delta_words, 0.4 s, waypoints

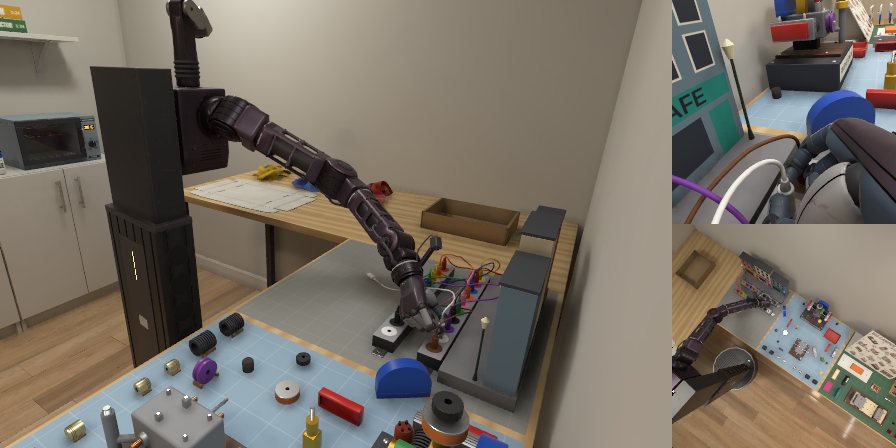R 216 446 648, 66 67 -35, -46 -2 -89, 0, tips 16 32 90, 16 50 92, 5 38 52, -9 36 47, -18 35 43. Base. Camera 490, 1 35 94, 100 -3 0

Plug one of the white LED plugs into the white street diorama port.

R right 2 down 2 near 1 tipaway 0t501514492i502486491m500500500r500500500l500500500 B500500500
